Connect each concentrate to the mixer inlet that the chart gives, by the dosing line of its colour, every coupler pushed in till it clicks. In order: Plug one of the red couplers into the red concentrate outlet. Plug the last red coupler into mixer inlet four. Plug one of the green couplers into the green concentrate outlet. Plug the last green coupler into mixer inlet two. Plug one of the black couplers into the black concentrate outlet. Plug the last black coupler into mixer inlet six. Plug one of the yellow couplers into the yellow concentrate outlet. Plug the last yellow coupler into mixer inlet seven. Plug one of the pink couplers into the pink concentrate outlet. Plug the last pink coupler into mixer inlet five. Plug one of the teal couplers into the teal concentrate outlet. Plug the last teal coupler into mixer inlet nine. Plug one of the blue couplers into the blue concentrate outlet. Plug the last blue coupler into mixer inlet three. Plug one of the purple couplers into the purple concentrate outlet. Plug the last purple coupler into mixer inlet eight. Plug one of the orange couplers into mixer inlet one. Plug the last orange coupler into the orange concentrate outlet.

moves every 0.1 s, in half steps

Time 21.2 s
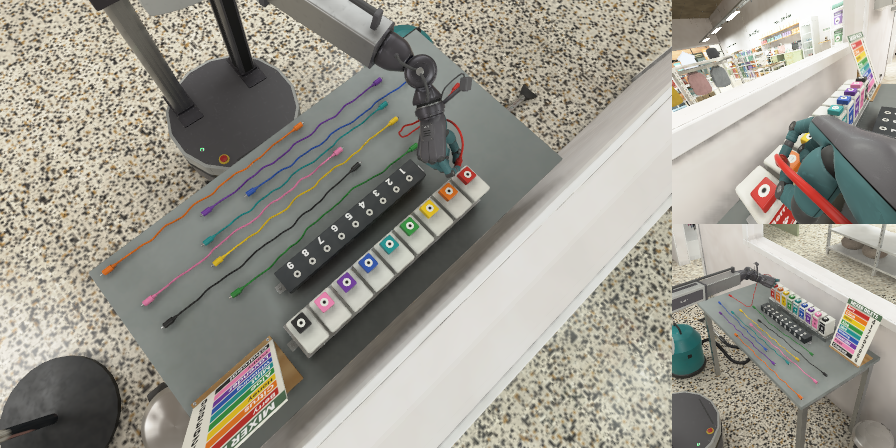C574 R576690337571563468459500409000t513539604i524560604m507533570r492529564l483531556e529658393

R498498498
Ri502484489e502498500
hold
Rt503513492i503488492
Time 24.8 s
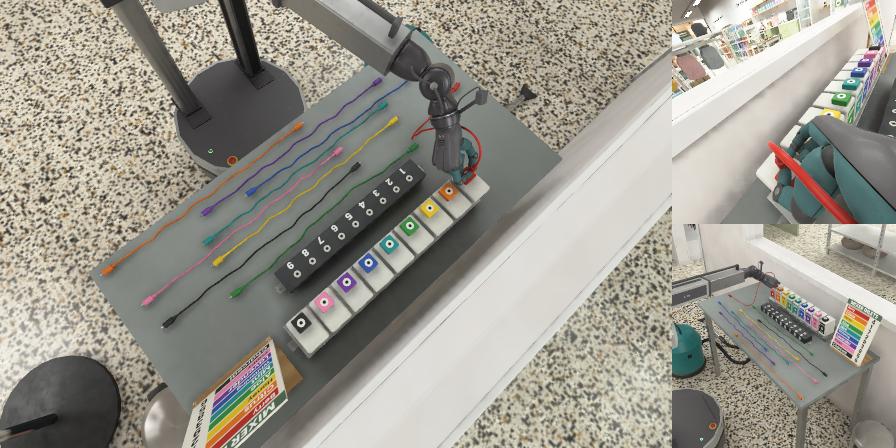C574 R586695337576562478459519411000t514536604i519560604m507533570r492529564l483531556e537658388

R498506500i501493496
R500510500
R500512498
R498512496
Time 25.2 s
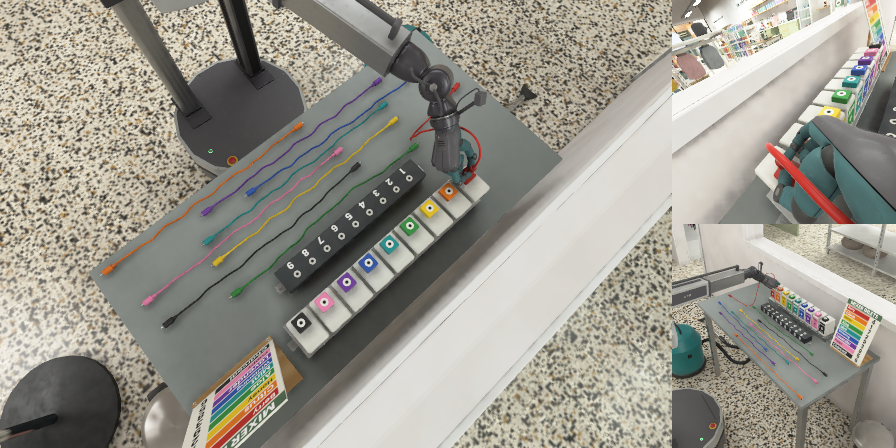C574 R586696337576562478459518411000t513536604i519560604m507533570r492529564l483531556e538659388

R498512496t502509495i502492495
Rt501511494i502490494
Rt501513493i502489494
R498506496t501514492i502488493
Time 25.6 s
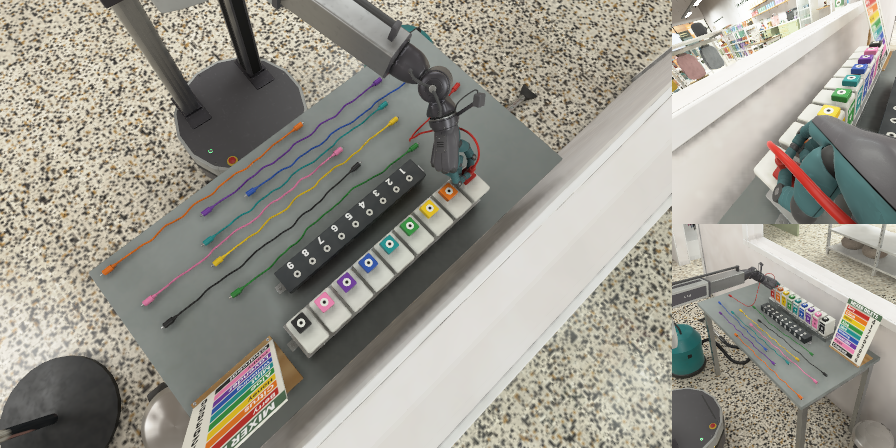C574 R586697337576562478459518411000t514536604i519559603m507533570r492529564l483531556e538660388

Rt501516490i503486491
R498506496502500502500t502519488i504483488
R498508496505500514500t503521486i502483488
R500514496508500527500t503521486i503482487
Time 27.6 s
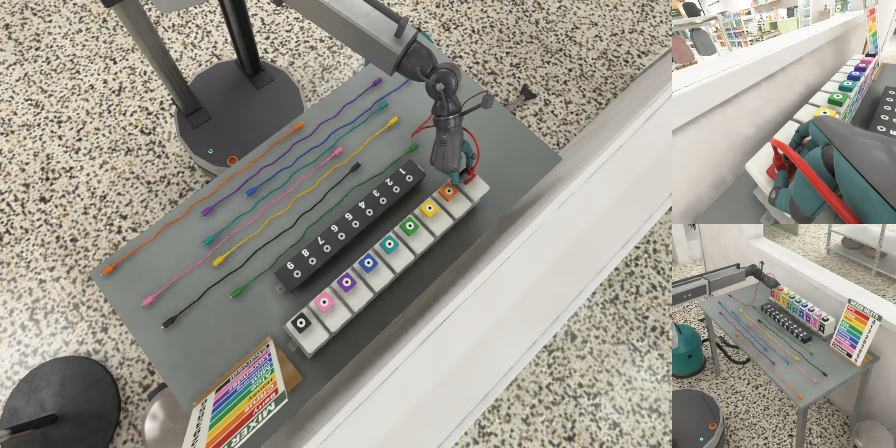C574 R584697338567572481457516411002t516531604i520563604m507533570r493529565l483531557e540657387

R453440511500498500500t501496500i498506502m500502509r499501510l500500509
R443418514498494498500t501499500i498502501m500502509l500500506
R442398522496486496500t501501499m500503508r499502508l500501509
R449396532494478496500m500502507r499502505l499502507
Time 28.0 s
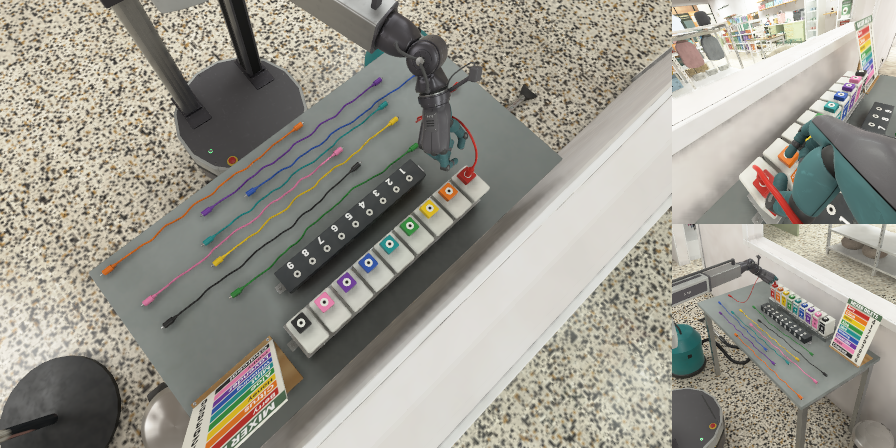C574 R573680342569570484463515408007t517529604i518567605m507535581r492530575l483531565e528644391

R473424564494468500500m500501503
R501460600496458504500m500501503
R523492620495450508500m500501502
R533510625495446510500
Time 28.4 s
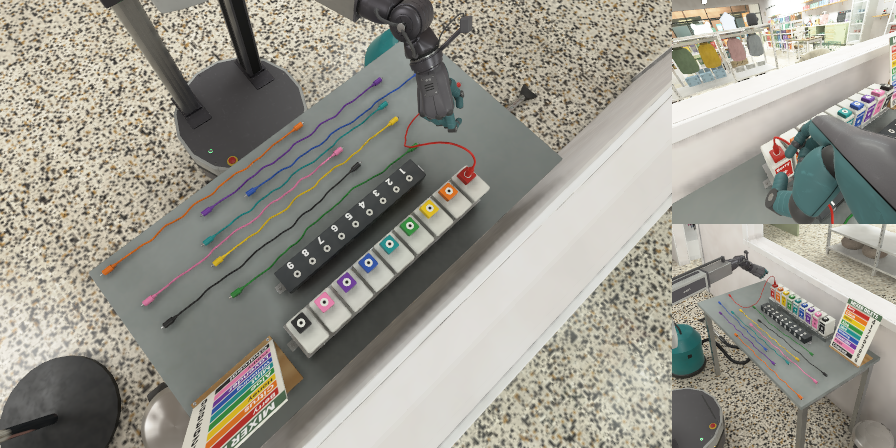C574 R574672364569573502492511401007t517529604i518567605m507536585r491532578l482533569e518635403

R539522621493444508500m500500502
R543530622491444507500
R543538620490444505500
R543544618490444505500
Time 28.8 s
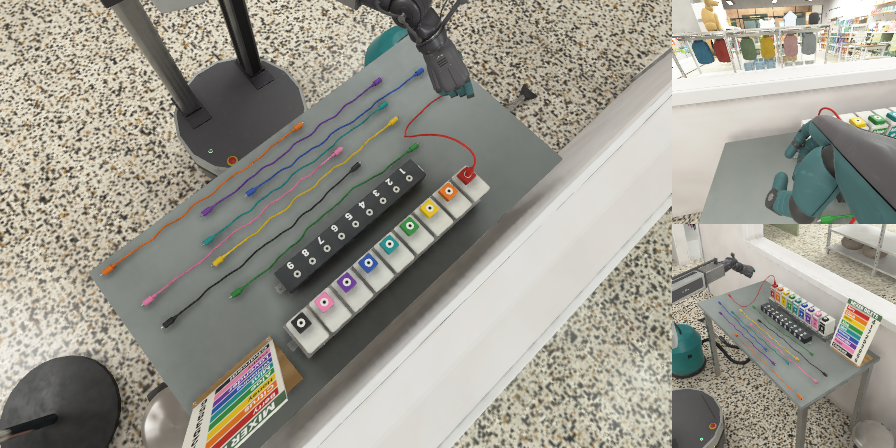C574 R581677386561577520525505403007t517529604i518566605m507536587r491532578l482533569e519639415

R542554615490444503500
R540562609490448503500
R537580597490454503500
R532600581492458503500
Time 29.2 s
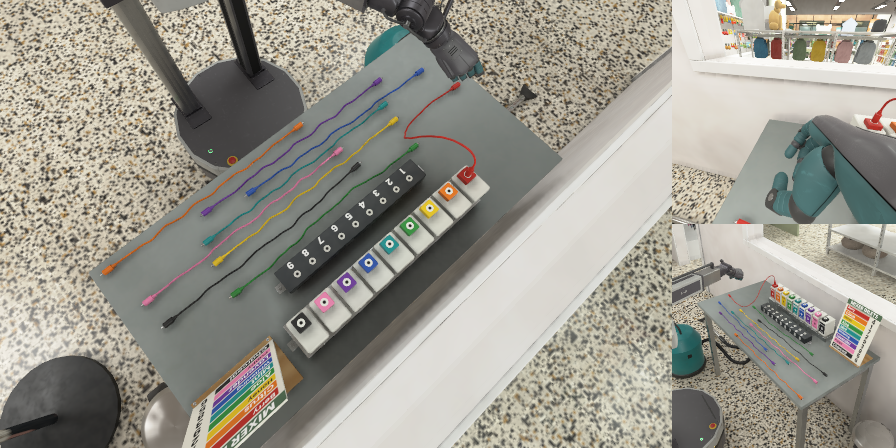C574 R589690410549581533558498419007t517529604i518566605m507536587r491532578l482533569e524650424

R522618554494464506500
R514628533493472508500
R507628515495480508500
R504620504497484508500
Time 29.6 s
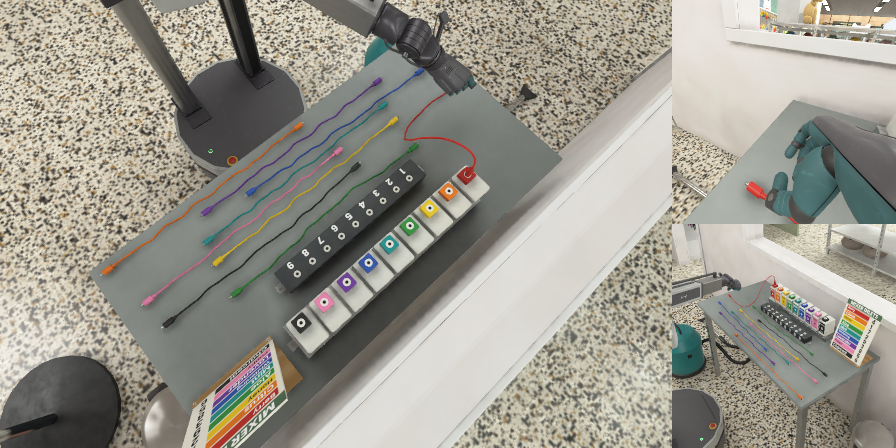C574 R592718419537585538575498434007t517529604i518566605m507536587r491532578l482533569e529670425

R502592498500490506500
R500568498
R498536498
R498512498500500502500
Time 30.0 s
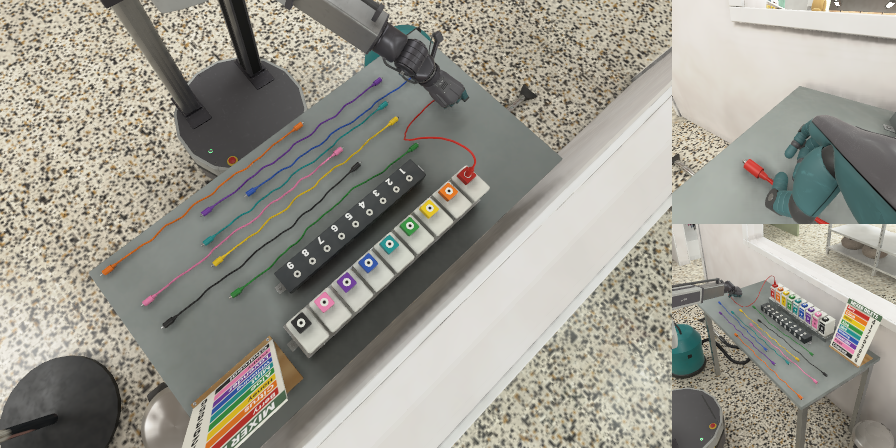C574 R592731418533586539577499436007t517529604i518566605m507536587r491532578l482533569e531682423

hold
hold
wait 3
R502500498
hold
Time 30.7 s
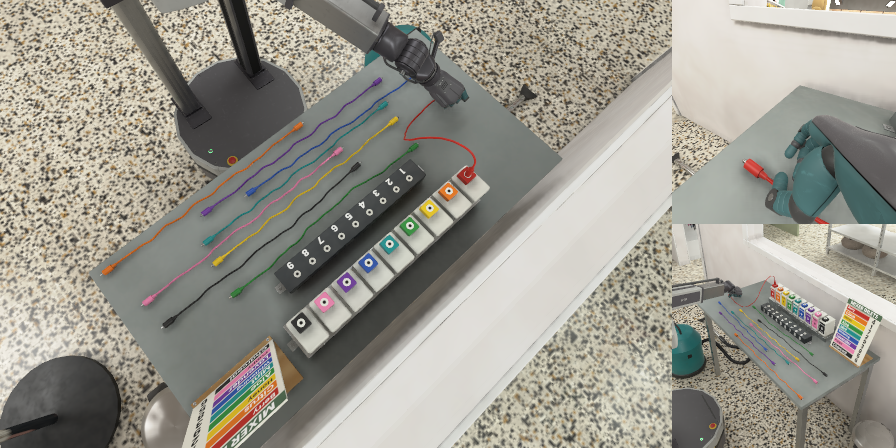C574 R592731419533586539577500436007t517529604i518566605m507536587r491532578l482533569e531681423

hold
hold
R508506521500522502500
R519512540502540502500
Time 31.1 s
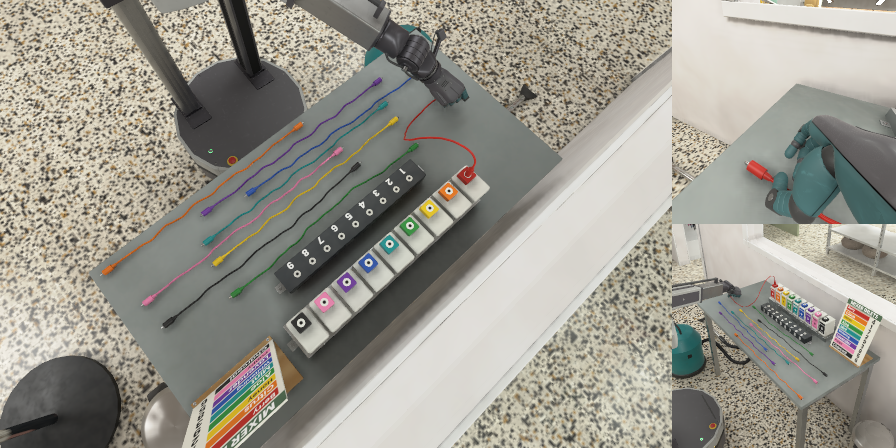C574 R594732421535586536571501429007t517529604i518566605m507536587r491532578l482533569e532682426

R523516544500538500500
R518520531500524496500
R509514515500512496500
R502506504
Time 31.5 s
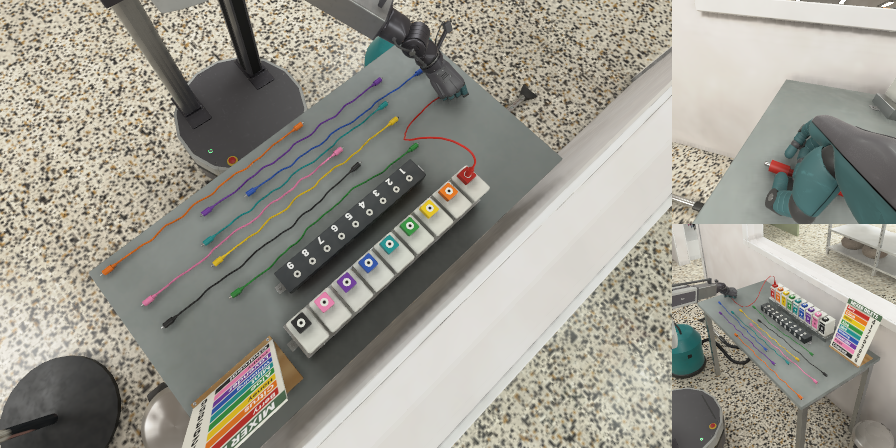C574 R597735426542585531559500419007t517529604i518566605m507536587r491532578l482533569e535685438

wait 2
R500500498
hold
R500502498
hold
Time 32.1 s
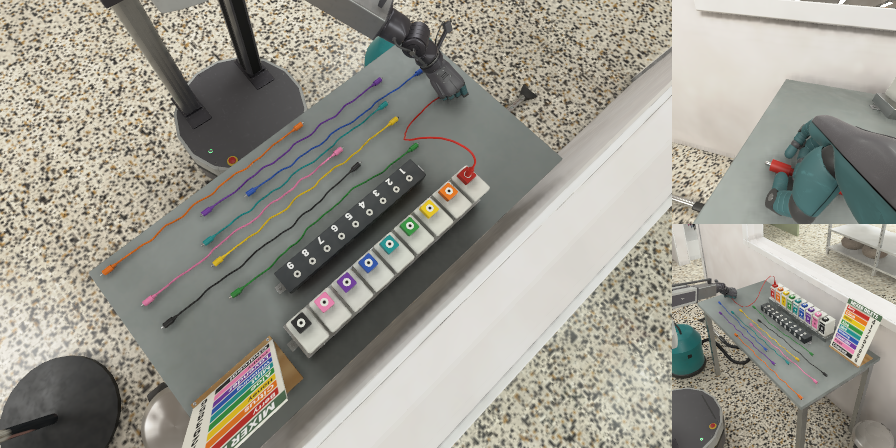C574 R597735427542585531559500419007t517529604i518566605m507536587r491532578l482533569e535685439

hold
R498500496
hold
hold
R500502498500500502500
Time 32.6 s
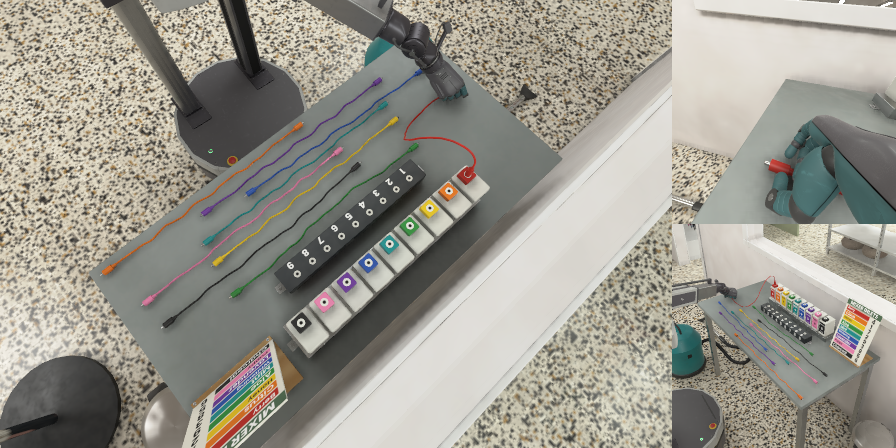C574 R597735426542585531559500419007t517529604i518566605m507536587r491532578l482533569e535686438

R502504498
R502508500
R500510500
R500512498
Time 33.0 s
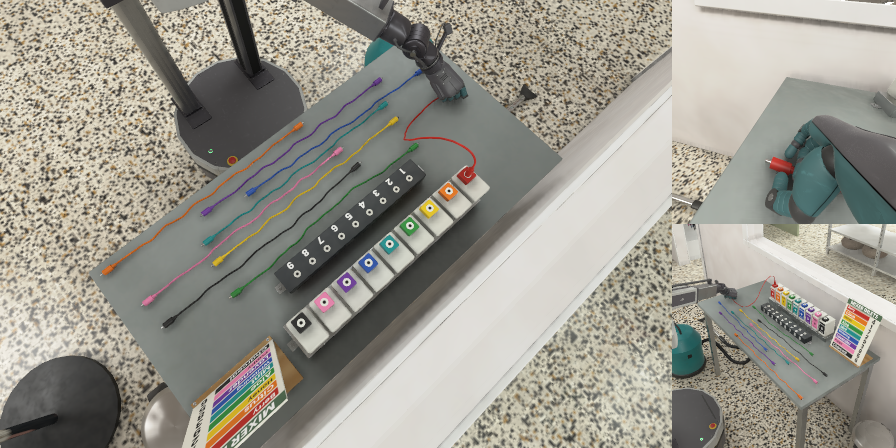C574 R598737426542586530559500419007t517529604i518566605m507536587r491532578l482533569e536687439

R500512498
R498498498
hold
Ri500501501
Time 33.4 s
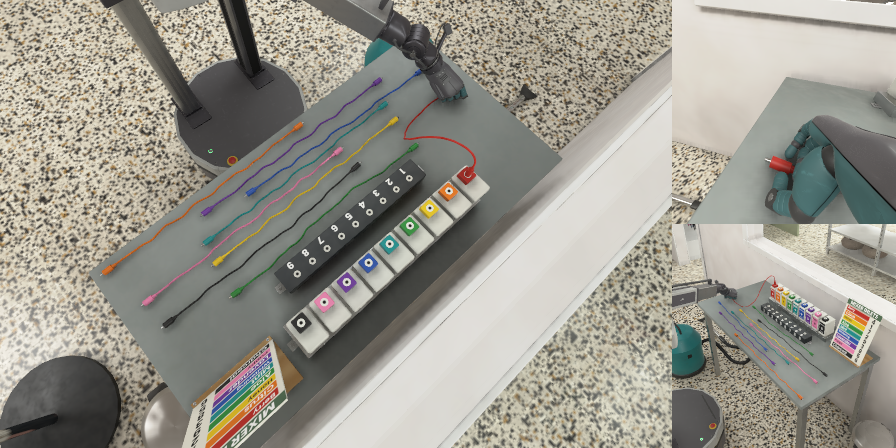C574 R598737426542586530559500419007t517529604i518566605m507536587r491532578l482533569e536687438

hold
hold
hold
R502502500
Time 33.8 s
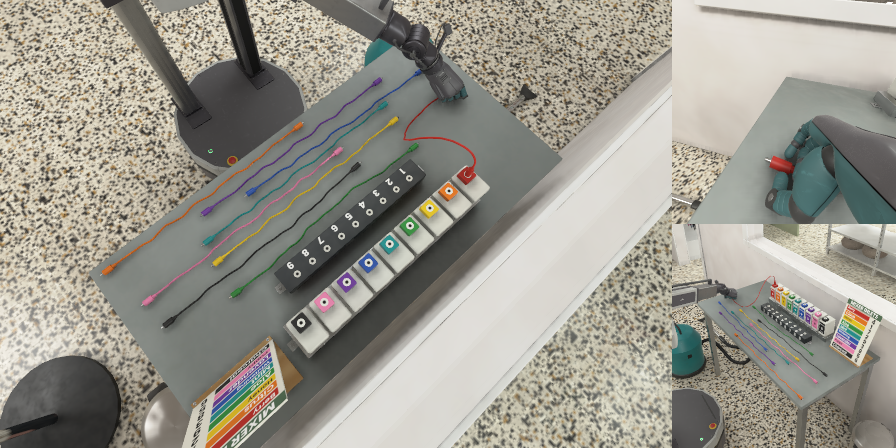C574 R598737426542586530559500419007t517529604i518566605m507536587r491532578l482533569e536687438

R502504500498500500500t500501500i500499500l500500501
Rt500505501i500496500
R500504498500500500500t500505500i500496500
Ri500496500
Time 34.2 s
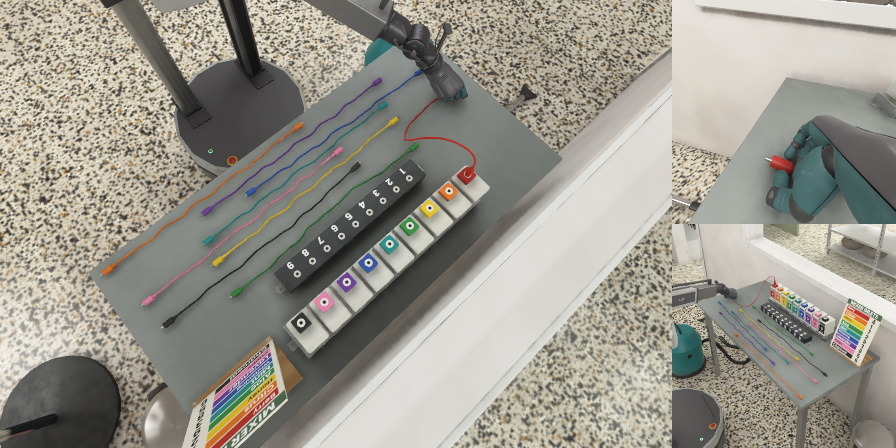C574 R598737426542586530559500419002t518532604i518563604m507536587r491532578l482532570e536687439

Ri501496499
Ri501496499
Rt500498500i500499500
Rt500505498i501494497m500499498r500499498l501500499
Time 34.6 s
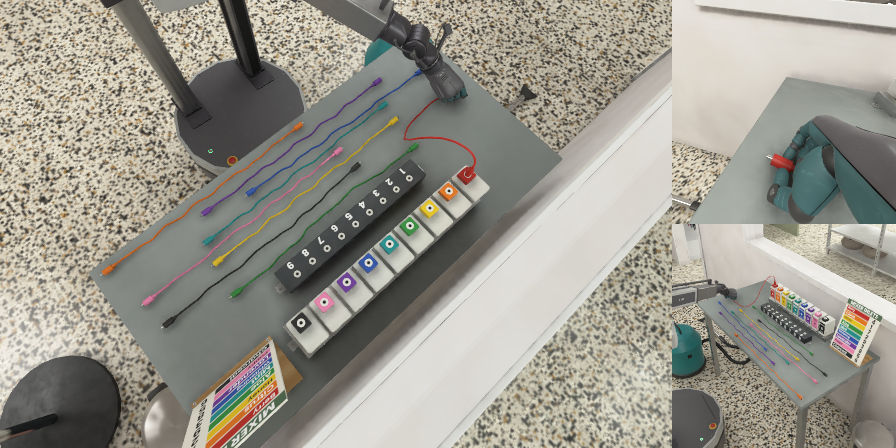C574 R598737426542586530558500419000t518533603i519560604m507536587r491532578l482532570e536687439

Rt501511495i502488493m500498496r501499496l501499497
Rt501516492i503485490m500498496l502499496
Ri503485490m500498496r500499496l502499496
Rt501515492m500498496r500499496l502500496
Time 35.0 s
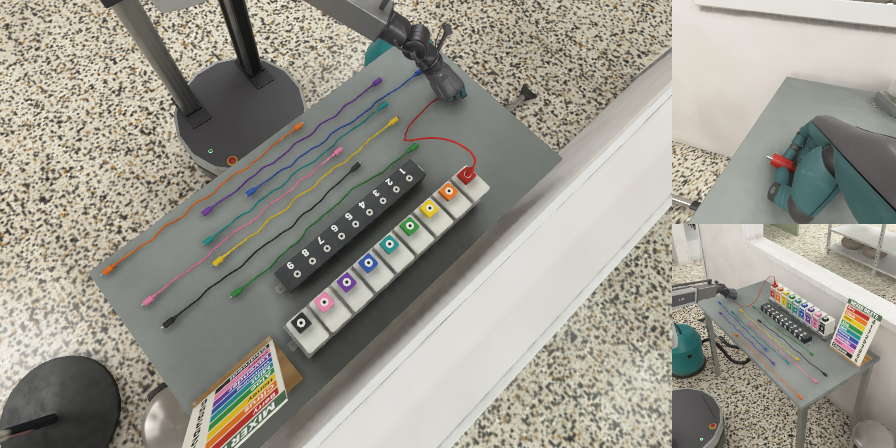C574 R598737426542586530558500419000t518535603i519559603m507534582r492531575l483531566e536687439

Rm500498496r500499496l501499496
R500502498m500499496r500499496l501499496
Rm500499496r500499496l500499496
Rm500499496r500499496
Rm500499496r500499496l500500498
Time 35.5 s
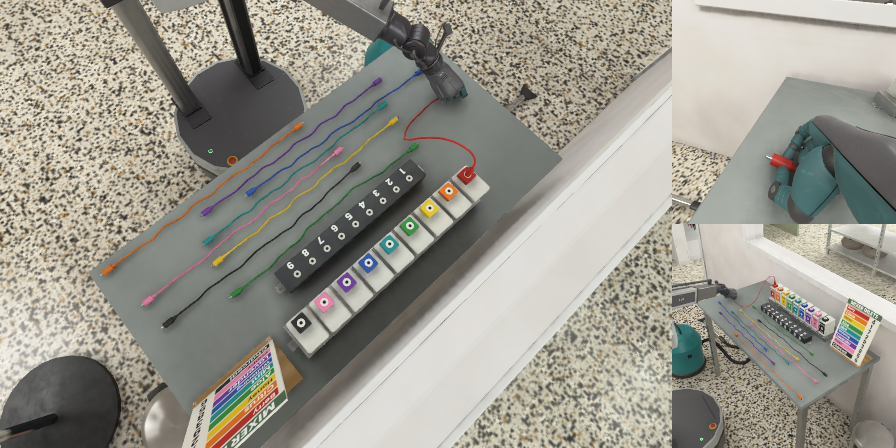C574 R598737426542586530558500419000t518536603i520559603m507532576r492529569l483530559e536687439

Rm500500496r500499496l500501498
hold
Rm500500497r500500496l500501499
hold
R500498498m500501498
R498476498
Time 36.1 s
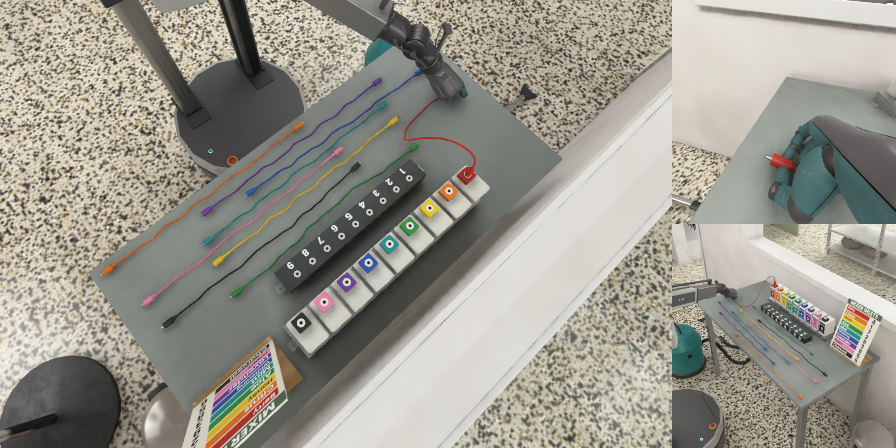C574 R598737426542586530558500419000t518536604i520559604m507532571r492528565l483531557e536687439

R494448494496498498500t501513493i502486492m500501499r500501498l501500500
R480424474488490499500t501508495i501491495m500500499
R463412453480482501500t501506496i501493496
R447416430474478502500t500506496
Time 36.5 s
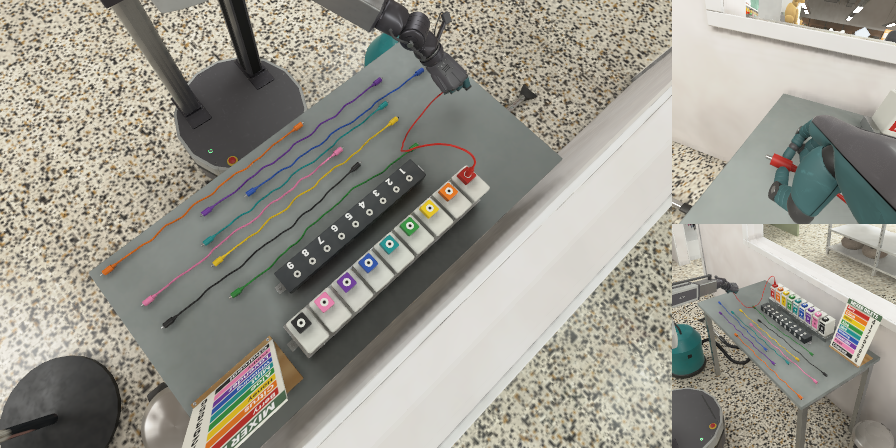C574 R593721420539589524565492425000t518536604i519560604m507532570r492529564l483531556e531676435

R434432415469474506500t500508495i501490494
R427450404463468509500t500509494i501488493
R421464400459464513500t501511494i502487492
R421474398457460513500t501512493i503486491
